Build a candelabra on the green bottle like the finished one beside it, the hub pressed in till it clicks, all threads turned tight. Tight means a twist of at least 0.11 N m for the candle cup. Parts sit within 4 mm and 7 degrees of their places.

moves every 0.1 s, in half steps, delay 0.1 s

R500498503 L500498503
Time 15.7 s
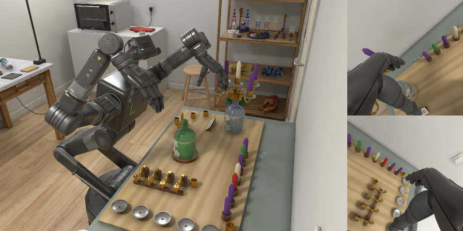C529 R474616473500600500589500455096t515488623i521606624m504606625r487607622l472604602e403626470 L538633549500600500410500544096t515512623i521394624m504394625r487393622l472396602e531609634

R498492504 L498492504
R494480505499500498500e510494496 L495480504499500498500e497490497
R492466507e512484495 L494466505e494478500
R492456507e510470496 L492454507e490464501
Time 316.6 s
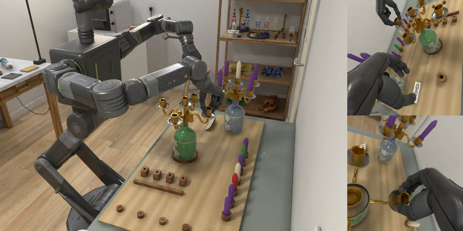C529 R531640508495600501591504542019t515529624i524562625m506564625r490540561l479540554e449599452 L516633589500600500468500595045t515484624i524424625m506423625r490460566l478461559e474593680

R499498498496602501500r500500497l500500498
R499498498494610502500
R499498498494614502500
R499498498494616502500r500501498l500501499
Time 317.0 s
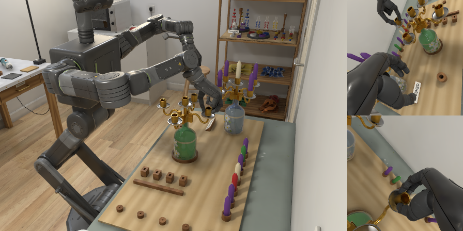C529 R532640508494600502596506472019t515529624i524562625m506564625r490540558l479540552e454594458 L516633589500600500468500595045t515484624i524424625m506423625r490460566l478461559e474593680

R497498500494616502500e554474586
R497498500494618502500
R497498500493618504500t503517495r499501499l500501499e549484605
R497498500493616504500e546486614
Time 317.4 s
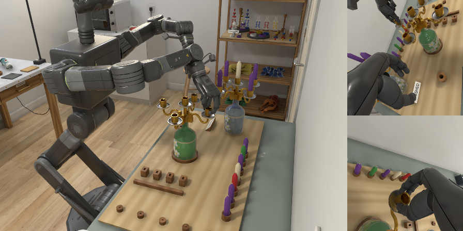C529 R532640508495600503547504412019t515529624i524562625m506564625r490541557l479541551e463590476 L516633589500600500468500595045t515484624i524424625m506423625r490460566l478461559e474593680

R497498500494612502500
R496498498494604502500m500492497r500502499e529510607
R495500497495594504500e523500612
R495498497497566503500e512490587
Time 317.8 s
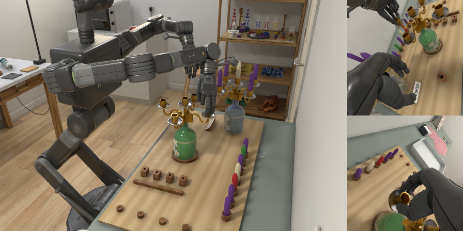C529 R532641508494600502477501403019t516528624i524562625m506563625r490543556l478541551e470590497 L516633589500600500468500595045t515484624i524424625m506423625r490460566l478461559e474593680

R496496498
hold
hold
hold
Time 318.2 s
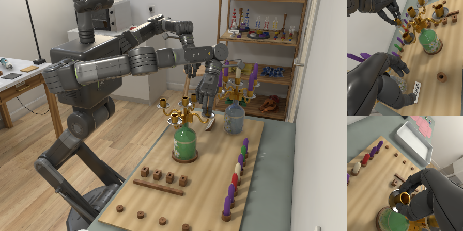C529 R532640508495600502464500407019t516529624i524562625m506563625r490543556l478541551e470589502 L516633589500600500468500595045t515484624i524424625m506423625r490460566l478461559e474593680

hold
Rt501508498i499495499m500496499
R497498500502496499500t500499500i500501500m500501500
R497498500502490499500
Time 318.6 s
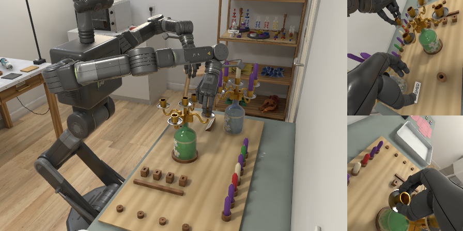C529 R532640508495600502465500406021t516528624i524563626m506564625r490543556l478541551e470589502 L516633589500600500468500595045t515484624i524424625m506423625r490460566l478461559e474593680

R496498498502482499500t500499500i500502500m500502500e499502477 Le500502500
R497498500502454499500t500498500i500502500m500502500e494498447
R499498498504422499500t500497500i500503500m500503500e485496415
R498498501506400498500t500493500i500508500m500506500r500499502l501498502
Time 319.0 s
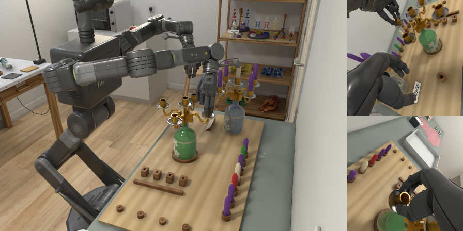C529 R532640508494600502495502400026t516525624i524566626m506567625r490543556l478541551e468588492 L516633589500600500468500595045t515484624i524424625m506423625r490460566l478461559e474593680

R497496500506394498500t499496500r500498506l500498505
R496496501506390498500r500498504
R496498501507390496500r500497504
R494498502507390496500r500498504l500500502
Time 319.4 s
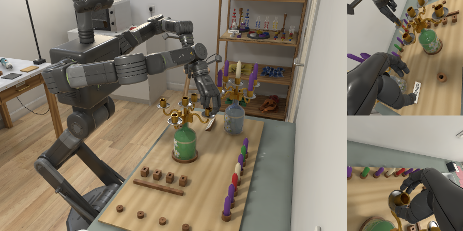C529 R532640508495600502564505423036t515521624i524573626m506572625r490541561l478539555e461586472 L516633589500600500468500595045t515484624i524424625m506423625r490460566l478461559e474593680

R496498501506390498500
R494498500507390499500l501500502e453522424
R496500498507390499500r500501502
R496498498509394498500l501500502
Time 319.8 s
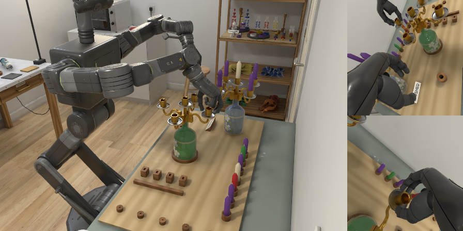C529 R531640509494600502599506488036t515521624i524573626m506572625r490539565l479539558e451590456 L516633589500600500468500595045t515484624i524424625m506423625r490460566l478461559e474593680

R497500500507400496500l500500502
R499498498506404498500
R499500498506402498500
R499498498506402498500e519540515
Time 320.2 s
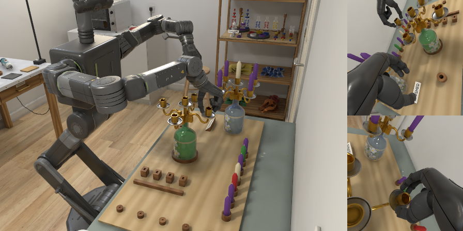C529 R531640508494600502585504553036t515521624i524573626m506572625r490540566l478539559e449600452 L516633589500600500468500595045t515484624i524424625m506423625r490460566l478461559e474593680

R497500497506400498500
R497496500506396498500
R497498500506394498500
R497498503506400498500e560492593
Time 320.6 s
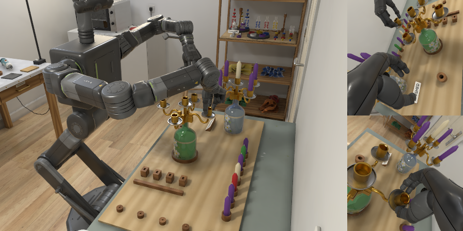C529 R531640508494600502531500595036t515521624i524573626m506572625r490540566l478539559e458605462 L516633589500600500468500595045t515484624i524424625m506423625r490460566l478461559e474593680

R496498501504434499500
R496496498502472499500
hold
hold
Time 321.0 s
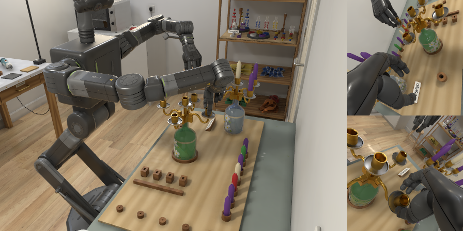C529 R531640509494600502502498600036t515521624i524573626m506572625r490540566l478539559e463604471 L516633589500600500468500595045t515484624i524424625m506423625r490460566l478461559e474593680

hold
hold
hold
R500498500
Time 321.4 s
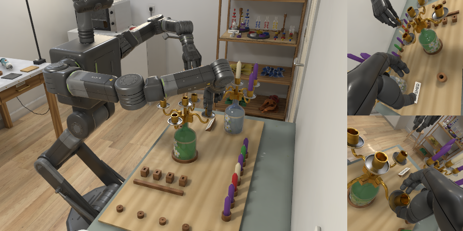C529 R531640509494600502502498600036t515521624i524573626m506572625r490540566l478539559e463604471 L516633589500600500468500595045t515484624i524424625m506423625r490460566l478461559e474593680

hold
hold
hold
R499498498500502497500t500505500i500493500m500495500
R496498498
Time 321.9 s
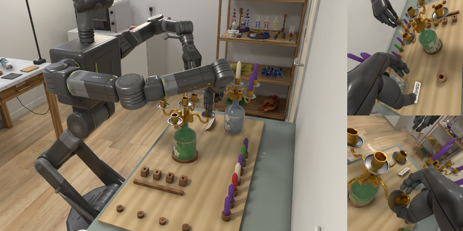C529 R532640509494600502502498600036t515521624i524573626m506572625r490540566l478539559e463604471 L516633589500600500468500595045t515484624i524424625m506423625r490460566l478461559e474593680

R496498498499504498500i500493499m500495500
R496498498500506500500t500499500i500493499m500495500
R497498500500510500500i500494500m500495500
R497498500500516500500m500495500
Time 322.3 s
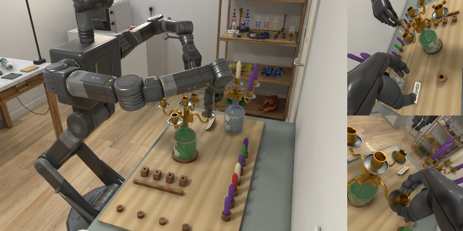C529 R532640508495600502505499600025t515525624i524564625m506566626r490540566l478539559e462604470 L516633589500600500468500595045t515484624i524424625m506423625r490460566l478461559e474593680

R497498497497536500500i499501500m500495500
R496498495497558500500m500494500e460496439
R496498495496582501500t501506499i499495499m500497498
R496498498496598501500t501514497i499491498m500496497r500500498l501500498e445466434
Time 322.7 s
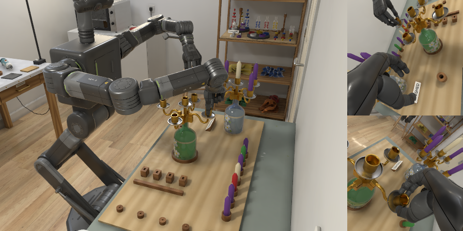C529 R532640508495600501534501594024t514523624i523563625m506560626r490540566l478539559e455603459 L516633589500600500468500595045t515484624i524424625m506423625r490460566l478461559e474593680

R497498500496604501500t502520495i499489497m500494496r500500497
R496498501496602501500l501500497e469438474
R497498503496598501500m500492497r500500497 Le498496501
R497498503496596501500t504518496i498490497r500500497l500500498
